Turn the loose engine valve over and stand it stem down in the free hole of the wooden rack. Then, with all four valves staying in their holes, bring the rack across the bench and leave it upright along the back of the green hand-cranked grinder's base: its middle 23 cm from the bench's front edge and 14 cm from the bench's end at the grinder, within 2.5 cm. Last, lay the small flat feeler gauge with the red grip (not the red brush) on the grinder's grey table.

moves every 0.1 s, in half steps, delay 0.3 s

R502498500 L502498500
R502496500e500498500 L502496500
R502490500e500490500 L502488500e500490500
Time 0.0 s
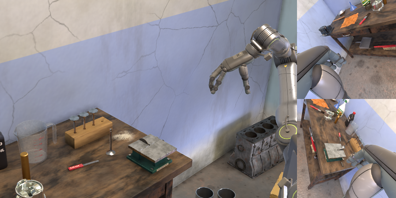C527 R588686637500600500400500499114t518487647i525624648m505625649r485625645l467623622e659673699 L560702436500600500600500501114t518513647i525376648m505376649r485375645l467377622e663647397

R504478500e498480502 L502478498e500480498
R502466498e498468500 L502466498e500468498
R504452498e502452498 L502454498e500454500
R502442498e517436491 L502442500e502444504
R502432500e536418479 L502432500e503436508
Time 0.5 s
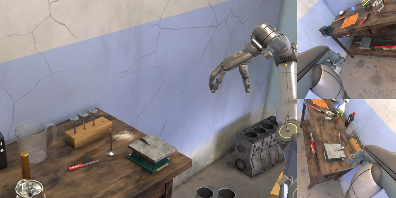C527 R588684637500600500400500499114t518487647i525624648m505625649r485625645l467623622e659671699 L560700436500600500600500501114t518513647i525376648m505376649r485375645l467377622e663646397

R502430500e536418479 L504430500e503436508
R502434498e519428488 L504436498e501438506
R502440498e502440498 L504442500e500442500
R502442498e496446502 L502444500e498442500
R502442500e498444502 L500442500e500442500
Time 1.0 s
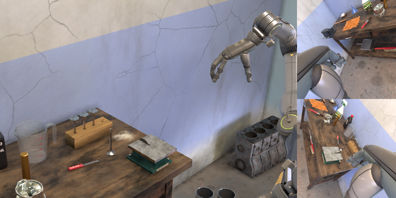C527 R588672637500600500400500499114t518487647i525624648m505625649r485625645l467623622e663658696 L560688436500600500600500501114t518513647i525376648m505376649r485375645l467377622e664635398

R502440500e502442498 L502440500e500442502
R504442500e498444500 L504442498e500444500
R504444498e494448503 L504444498e498446498
R502444498e494448503 L502444500e498444498
R502442500e498444502 L502442500e498442500
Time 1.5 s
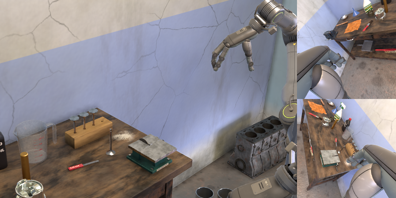C527 R588660637500600500400500499114t518487647i525624648m505625649r485625645l467623622e664646696 L560676436500600500600500501114t518513647i525376648m505376649r485375645l467377622e664623398

R502440500e502440498 L502440500e500440502
R502440500e502440498 L502440500e500442502
R504442498e500442500 L502442498e500442500
R502444498e496446502 L502444498e498444500
R502444500e498444500 L502444500e500444500
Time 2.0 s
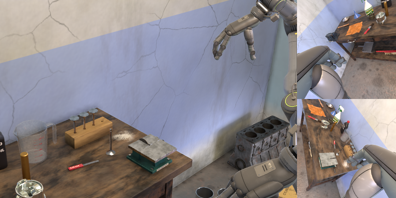C527 R588649637500600500400500499114t518487647i525624648m505625649r485625645l467623622e664635696 L560665436500600500600500501114t518513647i525376648m505376649r485375645l467377622e664612398

R502442500e502444498 L502442500e500444502
R502444500e500446500 L504444500e500444502
R504442500e502444498 L504442500e500444500
R504444498e498446500 L504444500e500444500
R504448498e487454509 L502448498e498446496
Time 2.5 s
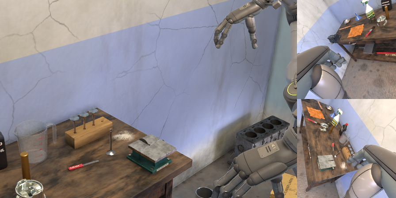C527 R587638637500600500400500499114t518487647i525624648m505625649r485625645l467623622e664623696 L560653436500600500600500501114t518513647i525376648m505376649r485375645l467377622e664600398

R502458498e460472523 L502458498e495452491
R502470500e462484521 L502470498e495466491
Re475492512 L502482500
R502492502
hold
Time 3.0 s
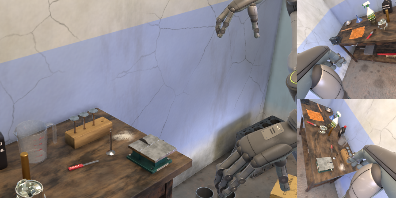C527 R588627637500600500400500499114t518487647i525624648m505625649r485625645l467623622e662614697 L560643436500600500600500501114t518513647i525376648m505376649r485375645l467377622e663590398

hold
hold
hold
R502498500
hold
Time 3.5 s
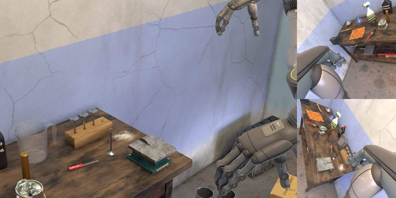C527 R588626637500600500400500499114t518487647i525624648m505625649r485625645l467623622e659613699 L560642436500600500600500501114t518513647i525376648m505376649r485375645l467377622e663587397

Ri501500500r500492501l500499501
Ri502500500m501500500r500462497l502479507
Ri503500500m502500500r502429468l506443500
Rm503500500r503437443l508427469
Rm502500500r503466444l505450446
